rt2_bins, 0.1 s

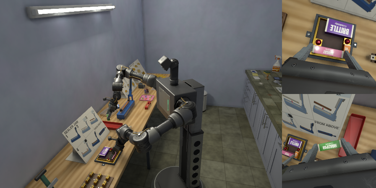R 560 -280 203, 49 -4 -87, -8 -100 0, 75. L 583 46 49, 43 -28 -86, -56 -83 0, 101. Base. Camera 658 1259 1076, -24 -88 -41, -96 29 -6

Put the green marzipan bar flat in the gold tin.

0 128 128 128 128 128 128 104 128 128 128 128 128 128 0 128 128 128
